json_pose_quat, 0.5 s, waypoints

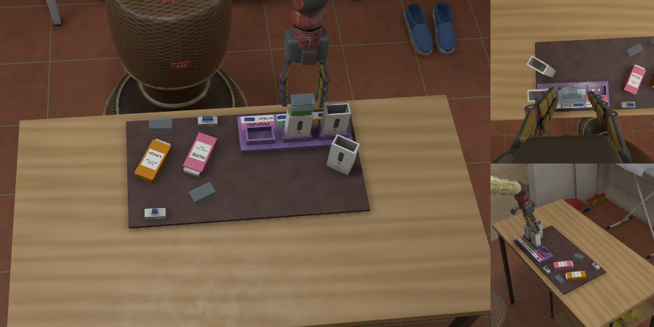R 589 232 1006, 26 -3 -96, -12 -99 0, 70. Camera 1551 -171 2442, -49 14 -86, 21 98 4
{"arm": {"position": [0.589, 0.232, 1.006], "rotation": [0.006, 0.989, -0.058, 0.132], "gripper": 0.070}}

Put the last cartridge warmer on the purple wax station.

{"arm": {"position": [0.602, 0.260, 1.052], "rotation": [0.016, 0.982, -0.111, 0.151], "gripper": 0.083}}
